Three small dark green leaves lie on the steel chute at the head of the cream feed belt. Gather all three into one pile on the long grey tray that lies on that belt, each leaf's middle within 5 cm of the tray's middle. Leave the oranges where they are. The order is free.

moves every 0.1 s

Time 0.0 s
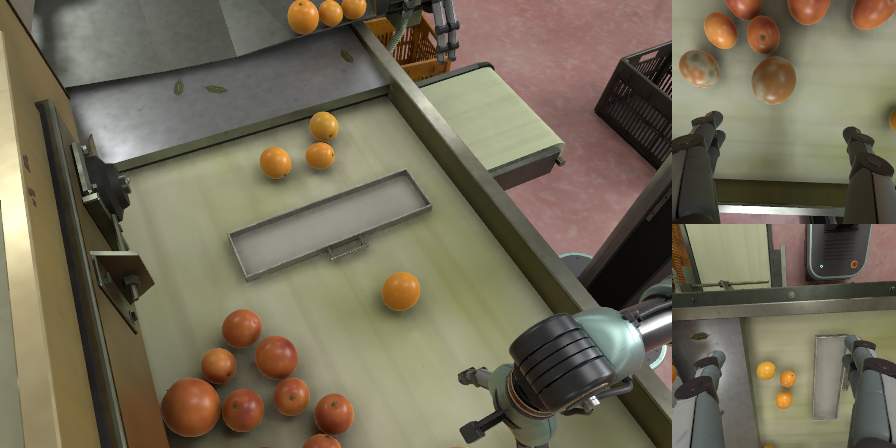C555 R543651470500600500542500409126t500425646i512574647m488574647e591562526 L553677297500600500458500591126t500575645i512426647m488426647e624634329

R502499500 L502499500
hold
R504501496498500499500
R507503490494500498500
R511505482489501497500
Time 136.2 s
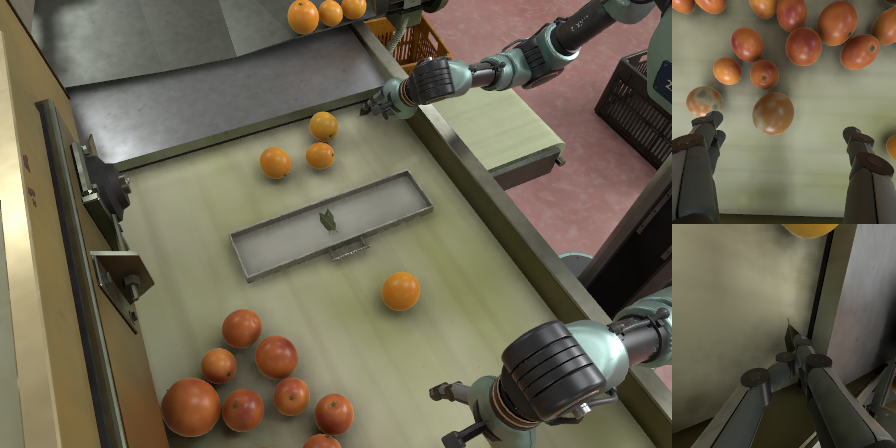C555 R524714484460577550451436560000t500518641i512519657m488521658e612688496 L542679292486599493458500591126t500575645i512426647m488426647e619649327

R501505500t500517484
Rt500517483
Rt500517484
hold
hold
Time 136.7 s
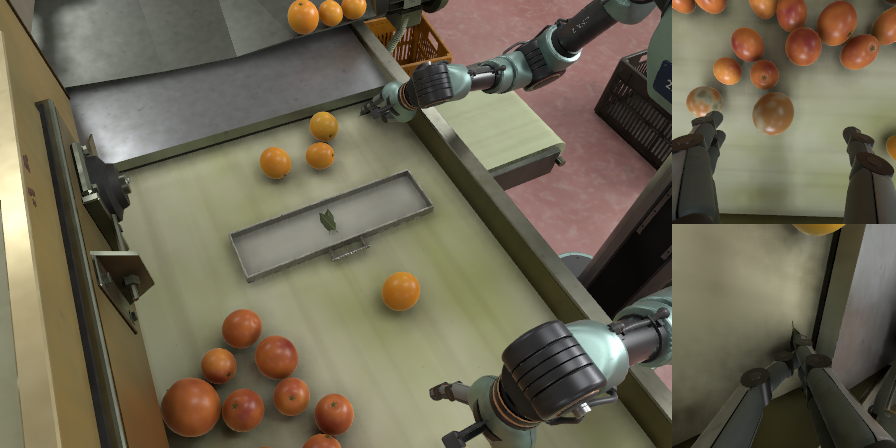C555 R524715484460577550452436560000t500517641i512519657m488521658e613689495 L543679292486599493458500591126t500575645i512426647m488426647e619649327

hold
R500500500
R500501501
R500502501t500518483
Rt500517485
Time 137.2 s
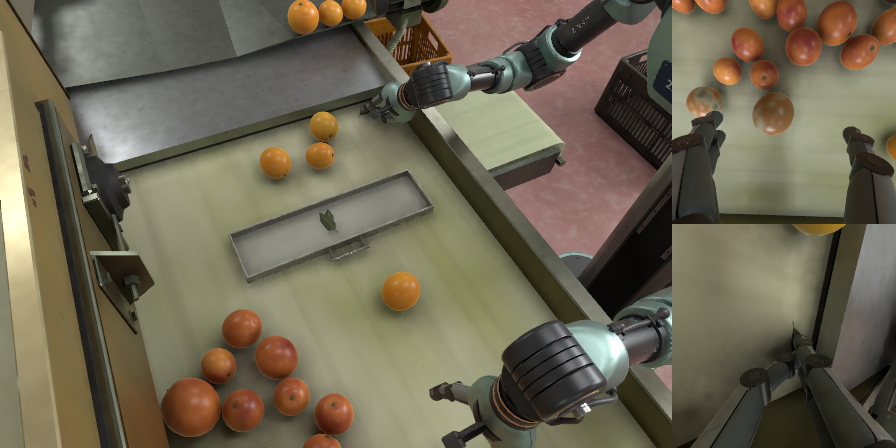C555 R523715484460577550452436560000t500517641i512519657m488521658e613689495 L543678292486599493458500591126t500575645i512426647m488426647e619649327

Rt500517484
R501501500
R501501497t500520482
R502501492t500518484
R502501486t500517484
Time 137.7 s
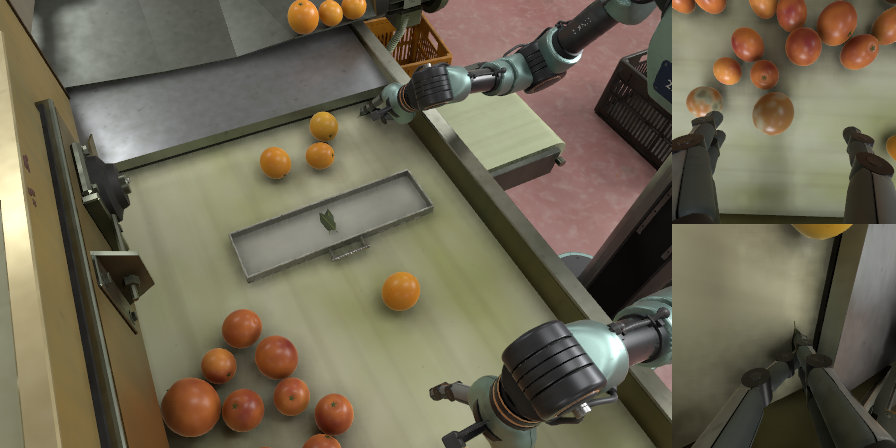C555 R523716482460577550452436560000t500518641i512520657m488522658e613690493 L543679292486599493458500591126t500575645i512426647m488426647e619649327

R502501481t500518483
R503500478t500517484
R504500475500500500500t500518483
R503501473t500516485
R503501472
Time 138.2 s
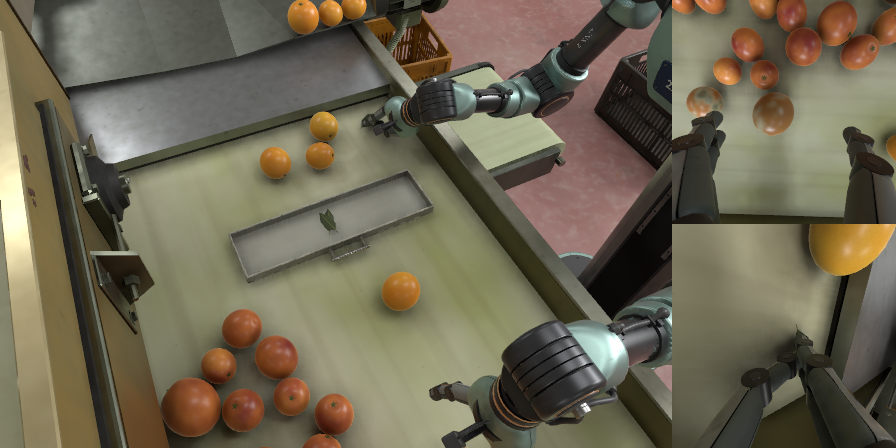C555 R524716471459576550452435560000t500518641i512520657m488522658e615694478 L543678292486599493458500591126t500575645i512426647m488426647e619649327

R503500473t500519482
R504501473t500517484
R503501480
hold
hold
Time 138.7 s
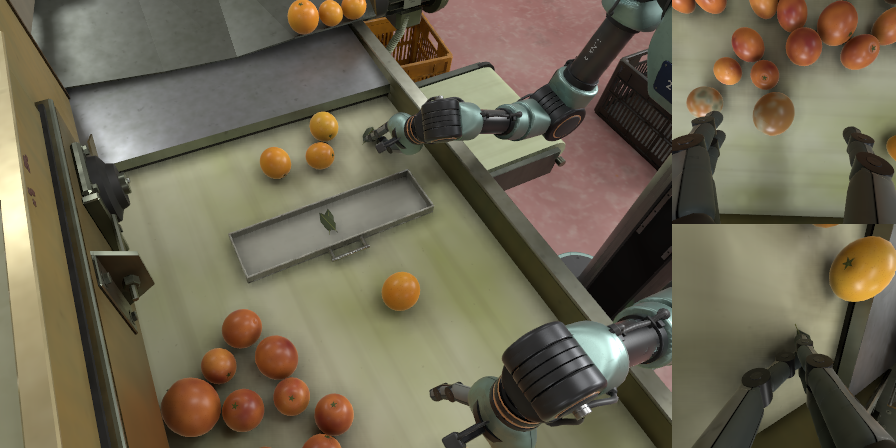C555 R525716460459576550452435560000t500518641i512520657m488522658e617695464 L543679291486599493458500591126t500575645i512426647m488426647e619649327

hold
R501497501
R501493500t500519482
R500487500500497498500t500516486
R498483500501494496500t500516485
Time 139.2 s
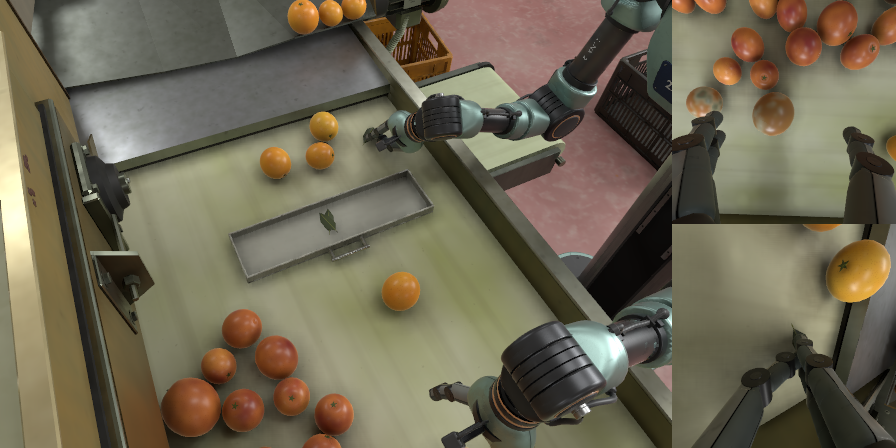C555 R525714460460577549451436559000t500518641i512519657m488522658e616695464 L542679292486599493458500591126t500575645i512426647m488426647e619649327

R497485501503490493500t500518484
R496490500504486491500
R495494500504485490500
R495494500504485491500
R495494500504484491500
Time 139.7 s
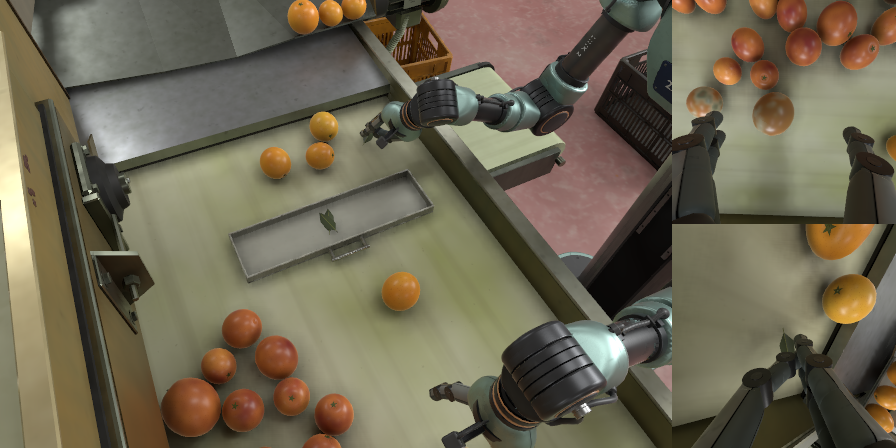C555 R522709460460580545430442541000t500518641i512519657m488522658e611694467 L542679292486599493458500591126t500575645i512426647m488426647e619649327

R496494500504484491500t500515485
R496494500504484491500t500516484
R496494500504484491500t500517484
R496493500504484491500t500518484
R497493500504483491500
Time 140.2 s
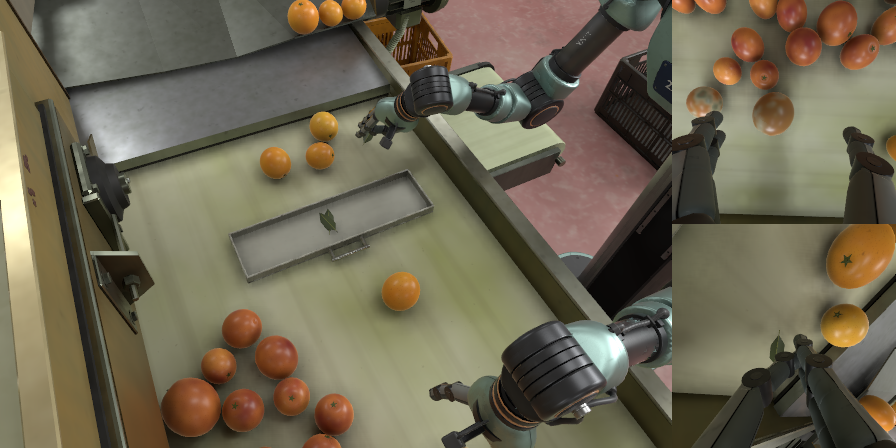C555 R520706460462583540413453515000t500518641i512519657m488522658e606692470 L543679292486599493458500591126t500575645i512426647m488426647e619649327

R497493500504483492500
R497493500504484492500
R497493500504484492500t500516485
R497493501504483492500t500520482
R497493501504483492500t500517484
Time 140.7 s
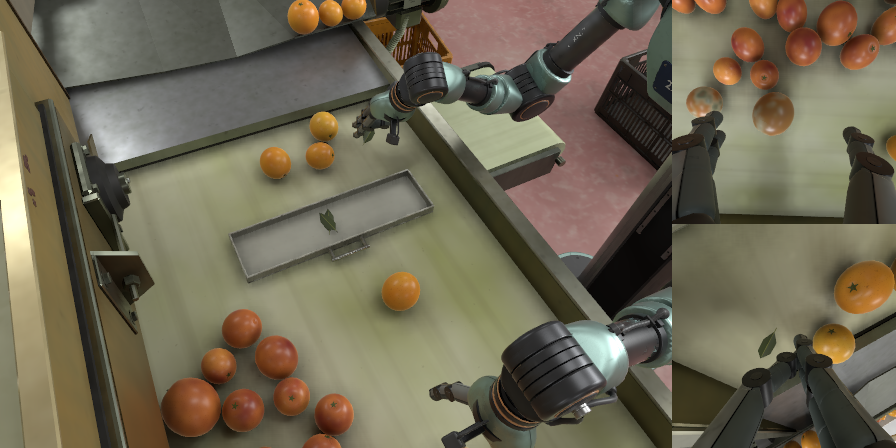C555 R518703460463586534407466484000t500519641i512519657m488522658e602690473 L542679292486599493458500591126t500575645i512426647m488426647e619649327

R497492501504483493500
R498492500504483493500t500515485
R499492500504484493500t500517484
R500495501502490496500i500495499
Rt500517486
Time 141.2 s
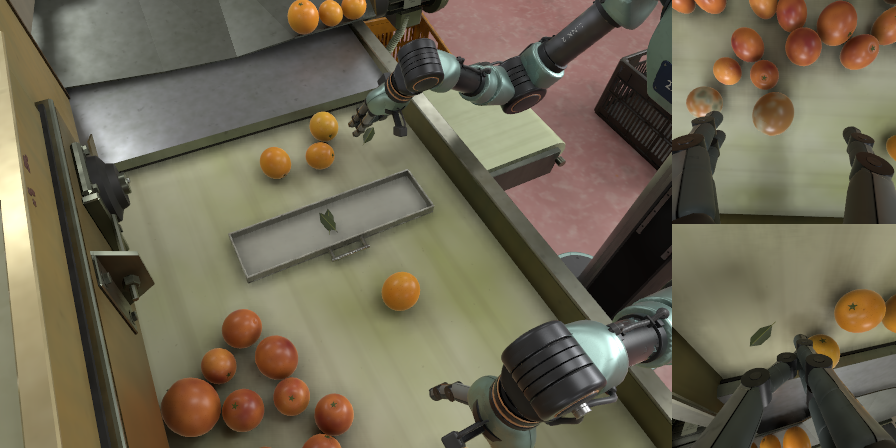C555 R517700460465588530412479458000t500518641i512519657m488522658e598687476 L542679292486599493458500591126t500575645i512426647m488426647e619649327

hold
R501498500
Rt500512489i500502500m500496499
Rt500497500i500506500m500506500
Rt500476509i500524500m500523499
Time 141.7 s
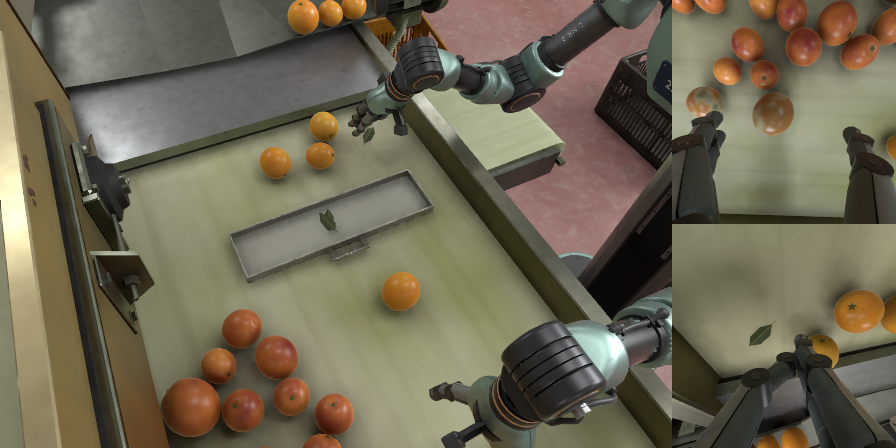C555 R517700460464589530412479458000t500517641i512520657m488522658e598687477 L542679292486599493458500591126t500575645i512426647m488426647e619649327

Rt500442512i500542495m500544494
Rt500417504i500556489m500548491
Rt500429496i500541489m500535491
Rt500458492i500522492m500520493
Rt500480493i500510495m500515494
